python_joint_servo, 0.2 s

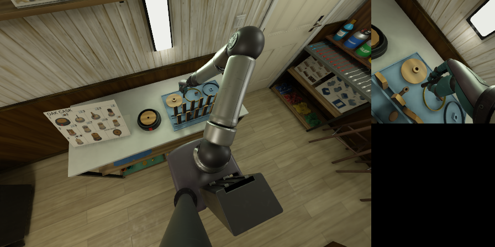R joints 37 52 26 102 81 4 -124, 580 -68 188, 0 0 -100, 94 33 0, 6, tips 15 34 124, 24 53 126, 6 57 125, -10 43 56, -22 42 51. Torso joints 875. Base. Camera 1 131 919, 41 -15 -90, -35 -94 0
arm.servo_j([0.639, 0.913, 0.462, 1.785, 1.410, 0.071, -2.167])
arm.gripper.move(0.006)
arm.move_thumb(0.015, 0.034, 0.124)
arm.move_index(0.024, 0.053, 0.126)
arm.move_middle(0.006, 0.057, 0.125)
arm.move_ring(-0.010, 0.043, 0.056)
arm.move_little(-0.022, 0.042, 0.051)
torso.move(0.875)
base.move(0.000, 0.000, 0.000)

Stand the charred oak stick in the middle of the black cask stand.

arm.servo_j([0.640, 0.912, 0.463, 1.785, 1.410, 0.070, -2.168])
arm.gripper.move(0.000)
arm.move_thumb(0.016, 0.046, 0.121)
arm.move_index(0.023, 0.048, 0.124)
arm.move_middle(0.005, 0.050, 0.122)
arm.move_little(-0.021, 0.041, 0.051)
base.move(0.002, 0.062, 0.004)
